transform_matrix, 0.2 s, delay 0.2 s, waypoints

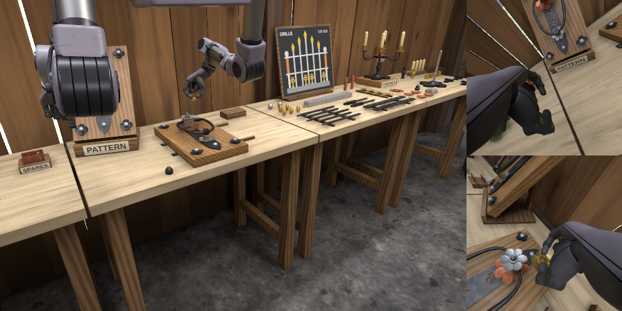R 508 -214 980, -15 19 -97, 84 54 -3, 9, tips 16 29 109, 22 60 110, 5 45 63, -12 43 56, -28 40 51. L 245 298 1032, 0 0 -100, -99 -10 0, 18, tips 16 -23 109, 23 -69 110, 5 -43 74, -11 -40 66, -27 -38 59. Base. Camera -718 321 1323, 78 -46 -43, -52 -85 -3
right matrix: -0.514 0.844 -0.154 0.508 0.822 0.536 0.190 -0.214 0.243 -0.029 -0.970 0.980; gripper: 0.009; thumb: 0.016 0.029 0.109; index: 0.022 0.060 0.110; middle: 0.005 0.045 0.063; ring: -0.012 0.043 0.056; little: -0.028 0.040 0.051
left matrix: 0.103 -0.995 0.000 0.245 -0.995 -0.103 -0.001 0.298 0.001 0.000 -1.000 1.032; gripper: 0.018; thumb: 0.016 -0.023 0.109; index: 0.023 -0.069 0.110; middle: 0.005 -0.043 0.074; ring: -0.011 -0.040 0.066; little: -0.027 -0.038 0.059
base: 0.000 0.000 0.000

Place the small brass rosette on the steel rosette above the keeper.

right matrix: -0.514 0.843 -0.154 0.508 0.822 0.536 0.191 -0.213 0.244 -0.029 -0.969 0.980; gripper: 0.000; thumb: 0.018 0.042 0.103; index: 0.021 0.047 0.103; ring: -0.012 0.042 0.056; little: -0.027 0.040 0.051
left matrix: 0.105 -0.994 0.001 0.245 -0.994 -0.105 -0.011 0.299 0.011 0.000 -1.000 1.033; gripper: 0.019; middle: 0.005 -0.044 0.074; ring: -0.012 -0.040 0.066; little: -0.028 -0.039 0.058
base: -0.015 0.035 0.000
